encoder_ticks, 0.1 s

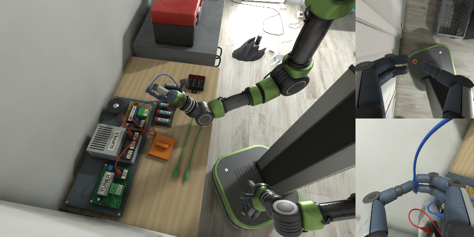R joints 2 -15 95 18 56 124, 524 -357 1020, 73 -67 11, -19 -35 -92, 2, tips 0 -8 127, 12 10 130, -12 12 132. L joints -11 -29 109 43 -81 62, 281 98 742, 23 -11 -97, -43 -90 0, 21, tips 0 19 130, 12 -19 130, -12 -19 130. Torso joints 660. Base. Camera 550 135 1585, -13 -50 -86, -95 30 -3
2075,1874,3128,2258,2685,3461,2,0,-8,127,12,10,130,-12,12,132,1923,1718,3286,2534,1132,2759,21,0,19,130,12,-19,130,-12,-19,130,660,0,0,2048

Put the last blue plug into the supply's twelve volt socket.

2088,1853,3147,2099,2652,3519,0,0,10,112,12,-7,119,-12,-8,119,1923,1718,3286,2534,1132,2759,22,0,20,130,12,-19,131,-12,-19,131,660,0,0,2048
